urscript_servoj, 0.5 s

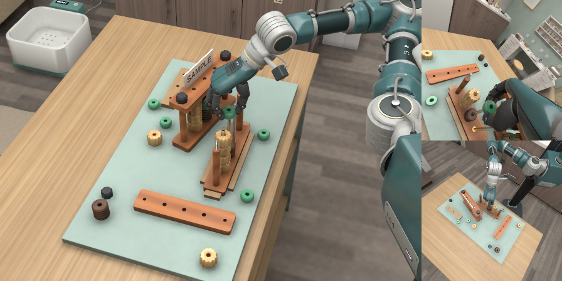R joints 80 121 -73 130 92 -57 12, 327 -417 188, 0 0 -100, 100 1 0, 26, tips 15 24 124, 24 64 126, 6 65 125, -10 42 56, -22 42 51. Torso joints 628. Base. Camera 553 494 1064, -14 -68 -72, -98 20 0
servoj([1.4007, 2.1100, -1.2654, 2.2742, 1.6110, -0.9995, 0.2074])
rq_move(186)
set_thumb([0.015, 0.024, 0.124])
set_index([0.024, 0.064, 0.126])
set_middle([0.006, 0.065, 0.125])
set_ring([-0.010, 0.042, 0.056])
set_little([-0.022, 0.042, 0.051])
set_torso([0.628])
set_base([0.000, 0.000, 0.0000])

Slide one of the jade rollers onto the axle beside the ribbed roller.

servoj([1.3930, 2.1117, -1.2818, 2.2769, 1.5984, -0.9790, 0.2092])
rq_move(225)
set_thumb([0.017, 0.036, 0.122])
set_index([0.023, 0.057, 0.124])
set_middle([0.006, 0.061, 0.124])
set_little([-0.022, 0.042, 0.050])
set_base([0.000, 0.000, 0.0001])
